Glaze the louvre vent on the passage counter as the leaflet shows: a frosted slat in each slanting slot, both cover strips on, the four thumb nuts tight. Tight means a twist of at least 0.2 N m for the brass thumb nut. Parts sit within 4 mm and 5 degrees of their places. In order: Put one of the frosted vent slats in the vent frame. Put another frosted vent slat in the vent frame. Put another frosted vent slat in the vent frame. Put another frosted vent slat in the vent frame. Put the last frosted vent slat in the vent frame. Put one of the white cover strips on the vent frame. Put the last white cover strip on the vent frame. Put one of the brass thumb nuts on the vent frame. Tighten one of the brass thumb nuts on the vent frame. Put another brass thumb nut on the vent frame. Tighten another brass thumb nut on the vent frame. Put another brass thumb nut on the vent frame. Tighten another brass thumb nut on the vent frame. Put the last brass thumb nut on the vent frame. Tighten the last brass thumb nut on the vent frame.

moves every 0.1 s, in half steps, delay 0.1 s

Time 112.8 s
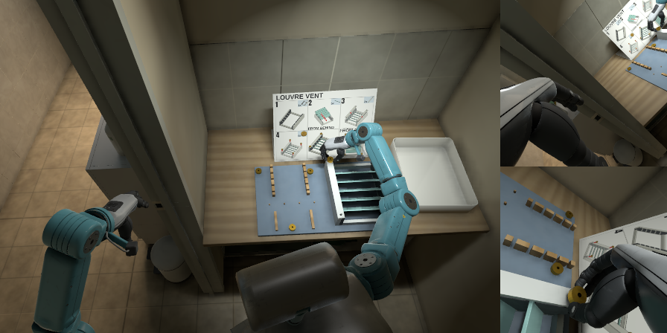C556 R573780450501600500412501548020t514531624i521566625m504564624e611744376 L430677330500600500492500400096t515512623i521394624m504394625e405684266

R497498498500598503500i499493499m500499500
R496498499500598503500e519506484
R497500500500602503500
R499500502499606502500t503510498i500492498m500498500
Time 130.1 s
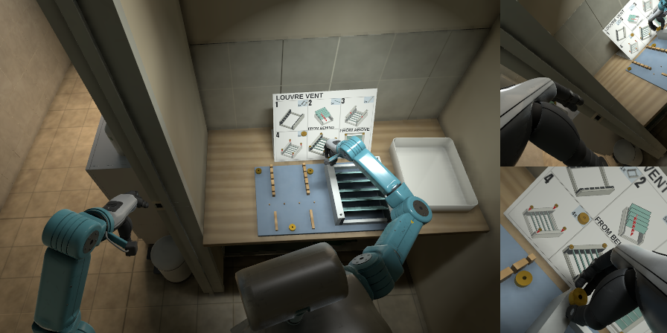C556 R573780450501600499464501593027t514526624i521568625m504568625e621743368 L430677329500600500492500400096t515512623i521394624m504394625e405684266

R500500503500402503500t501499500
R500500503500400500500
R500500500500404500500t500503500i500497500m500497500
R498500499500418500500t500504500i500498500m500499500
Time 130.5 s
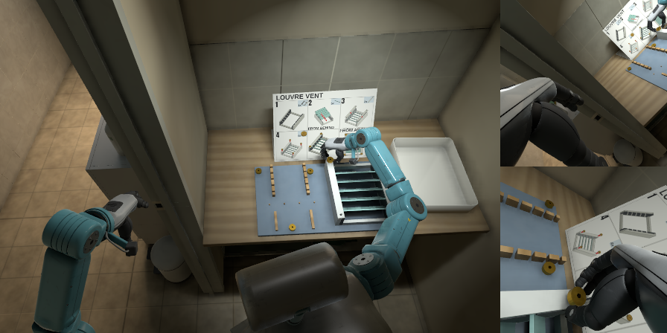C556 R573780450501600500415501553029t515525624i521569625m504569625e615745373 L430677330500600500493500400096t515512623i521394624m504394625e405684266

R500500500500430500500t500501500i500499500m500499500
R500498500500442500500t501500500i500499500
R498498499501486498500t500504499i500498499m500498499
R500500500500536497500t501509498i499495499m500497499
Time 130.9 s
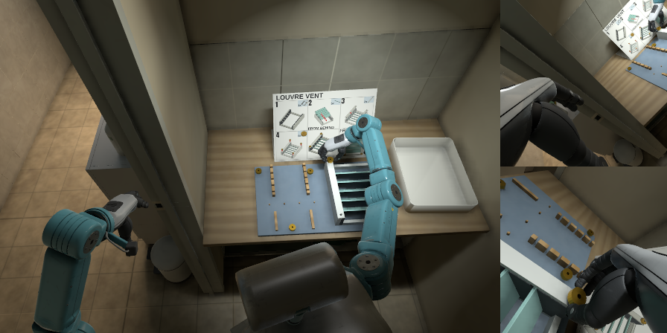C556 R573780450499600500400499501025t515527624i521567625m504567625e599740383 L430677330500600500493500400096t515512623i521394624m504394625e405684266

R503500500500560497500t501512497i499493498m500496499
R500500500500574500500e580520448
R500500500502590501500
R498500499502600501500t501509498i500493499m500498500
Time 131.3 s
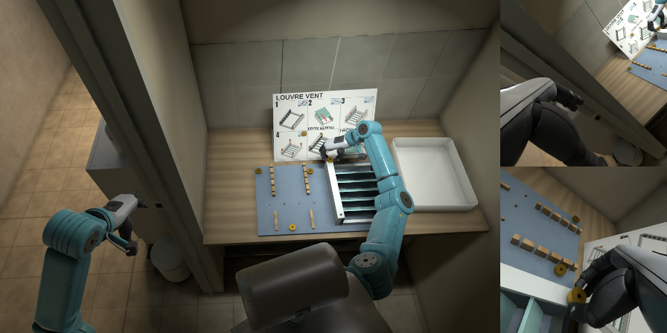C556 R573780450501600500412501547019t515530624i521565625m504564624e615744373 L430677330500600500492500400096t515512623i521394624m504394625e405684266

R497500500500600503500
R497500500500598503500
R499500502499600502500t502510497i499493498m500498499e500508497
R499500502499606502500
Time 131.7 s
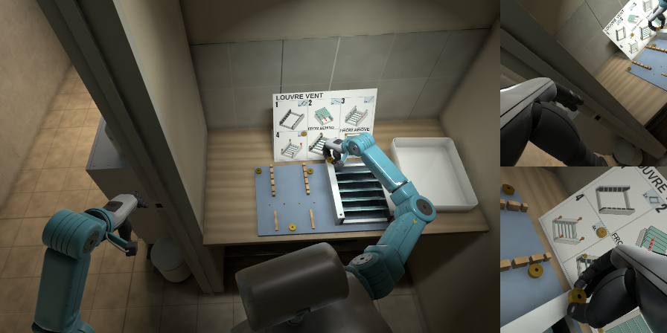C556 R573780450501600500457500590019t514530624i521564625m504563625e622742368 L430677329500600500492500400096t515512623i521394624m504394625e405684266

R499500502500610500500
R500500503500612500500
R500500503500614500500
R500500500500606497500
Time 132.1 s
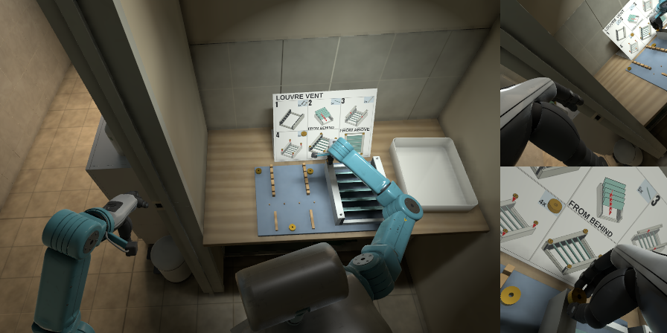C556 R573780450499600500533500594019t514529624i521564625m504563624e612749373 L430677329500600500493500400096t515512623i521394624m504394625e405684266

R500498500500568497500t503512497
hold
hold
hold
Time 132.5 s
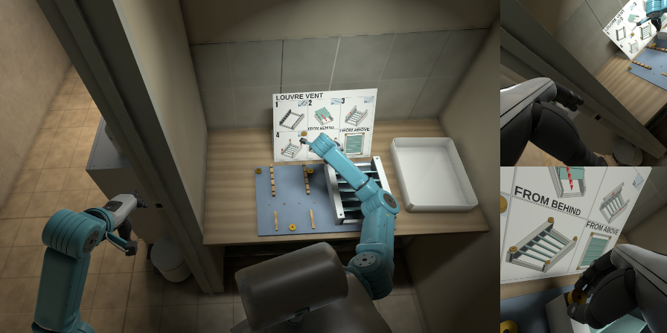C556 R573780450500600501574500567019t514529624i521564625m504563624e599752379 L430677330500600500493500400096t515512623i521394624m504394625e405684266

R500500500498456499500t502509498i500495499m500499500
R500500500499410502500t500503500i500498500
R501500498499390502500t499499500i500501500m500501500
R500500500500388500500t499499500i500501500m500502500
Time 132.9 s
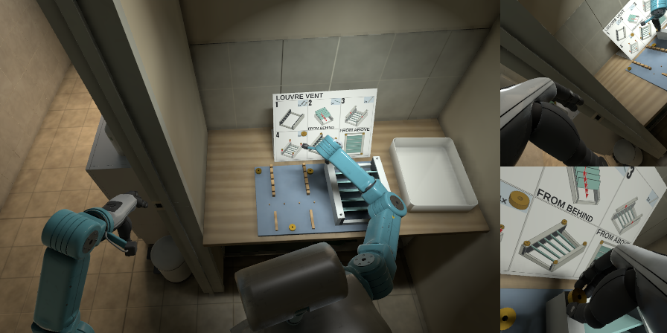C556 R573780450500600500542500591020t515529624i521564625m504563624e612750373 L430677329500600500492500400096t515512623i521394624m504394625e405684266

R498502499500388500500t499498500i500502500m500503500
R501500498499390502500i500502500m500503500e545462478
R503498500499396502500
R502498501500400503500m500501500
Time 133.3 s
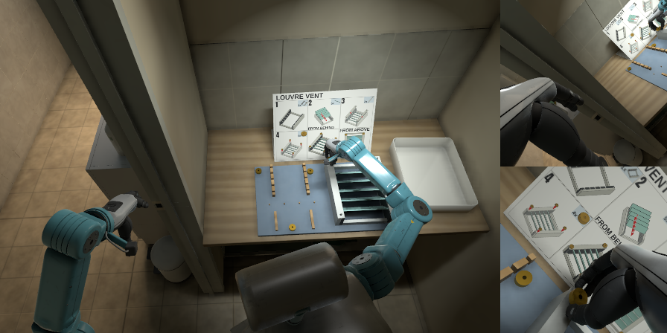C556 R573780450501600499464501593025t515527624i521567625m504566624e621743368 L430677329500600500492500400096t515512623i521394624m504394625e405684266

R499500502500402503500
R500500503499400502500
R500500500500406500500t501501500m501502501
R498500499500418500500t501505499i500498500m501501501
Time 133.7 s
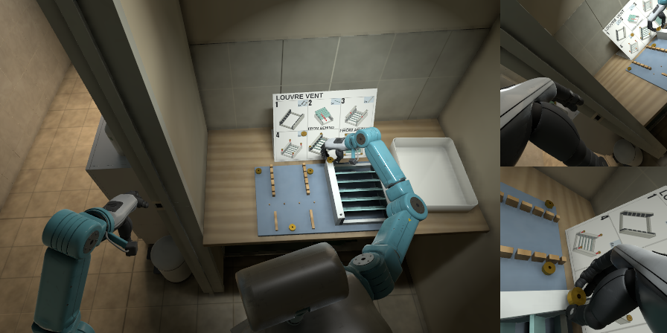C556 R573780450500600500416501553025t515527624i521567625m504566624e615745373 L430677330500600500493500400096t515512623i521394624m504394625e405684266

R500500500500430500500t500502500i500499500m500500501
R499500502501442498500t500502500m500500501
R498500499501484498500t500505499i500497499m500499499
R500500500500532497500t501510498i500495499m500497499
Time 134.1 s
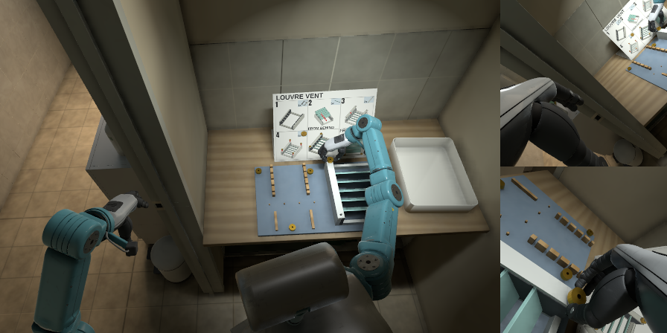C556 R573780450499600500400499502025t515527624i521566625m504567626e599740383 L430677330500600500493500400096t515512623i521394624m504394625e405684266

R503500500500558497500t501512497i500494499
R500500500500570500500t502511497i500494498m500497499e580520451
R498500499500586500500i500492498
R498498499502596501500m500498500
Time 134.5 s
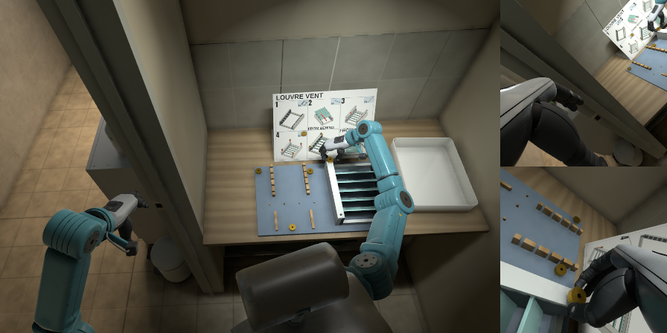C556 R573780450501600500407501537020t514530624i521565625m504564624e610744376 L430677330500600500492500400096t515512623i521394624m504394625e405684266

R498498499500598503500
R496500499500598503500t502510498
R497500500500600503500e500510497
R497500500500604500500
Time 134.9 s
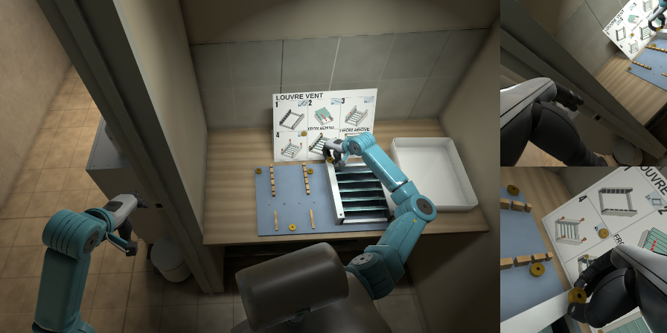C556 R573780450501600500462500592019t513530624i522564625m504563625e622743368 L430677329500600500492500400096t515512623i521394624m504394625e405684266

R499500502500610500500
R499500502500612500500t503508498i499495499
R500500503500612500500t502503500i500498500m500499500
R500500503500608500500t500500499i500501500m500501500
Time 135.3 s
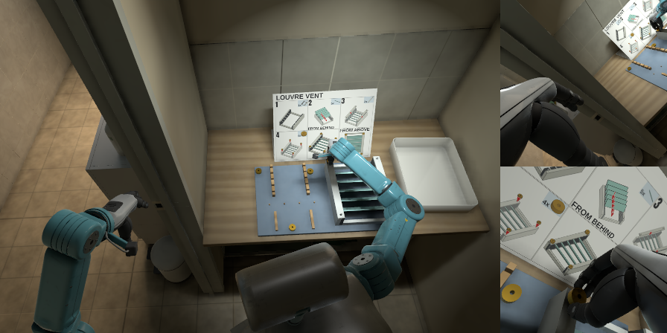C556 R573780450499600500538500592020t513530624i522564625m504563625e609750375 L430677329500600500493500400096t515512623i521394624m504394625e405684266

R499500502498540499500t500500499e463504518
R498500499500454497500t500500499i500503500m500503500
R502500497498404499500t500498500i500503500m500503500
R502500497498390499500t500498500i500503500
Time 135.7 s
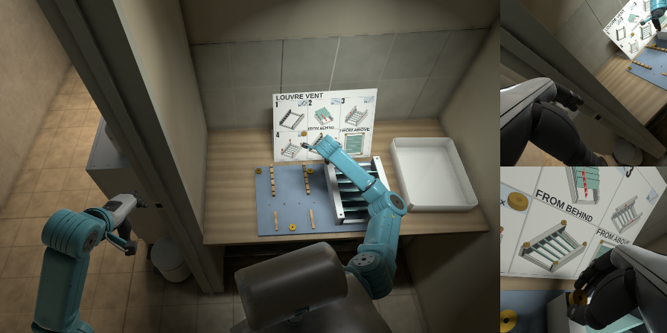C556 R572780450500600500553500585023t513527624i522565625m504565625e607750376 L429677330500600500493500400096t515512623i521394624m504394625e405684266

R500500500500388500500i500501500
R500500500499390502500t501498500m500501500
R500498500499396502500i500501500m500501500e524470490
R502498501500400503500t501499500m500501500
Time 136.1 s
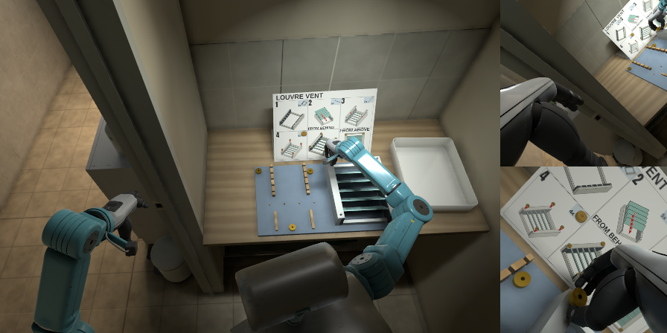C556 R573781450501600500467501594027t514525624i522568625m504568625e622742368 L430677329500600500492500400096t515512623i521394624m504394625e405684266

R503498502500402503500i499501500
R502500501499400502500
R499500502499402502500t501503500i499497500m500497500
R497500500500416500500t501502500i500499500m500499500
